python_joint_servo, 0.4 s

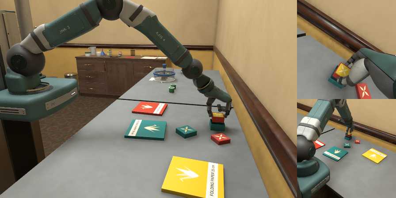R joints -15 53 80 7 21, 738 206 843, 3 23 -97, 100 -3 2, 27, tips 15 16 125, 15 74 126, 6 43 71. Torso joints 597. Camera 598 -638 1175, -17 93 -31, 98 18 0
arm.servo_j([-0.258, 0.924, 1.399, 0.118, 0.362])
arm.gripper.move(0.027)
arm.move_thumb(0.015, 0.016, 0.125)
arm.move_index(0.015, 0.074, 0.126)
arm.move_middle(0.006, 0.043, 0.071)
torso.move(0.597)

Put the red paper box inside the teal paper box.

arm.servo_j([-0.258, 0.956, 1.378, 0.116, 0.344])
arm.gripper.move(0.024)
arm.move_thumb(0.016, 0.019, 0.124)
arm.move_index(0.015, 0.071, 0.125)
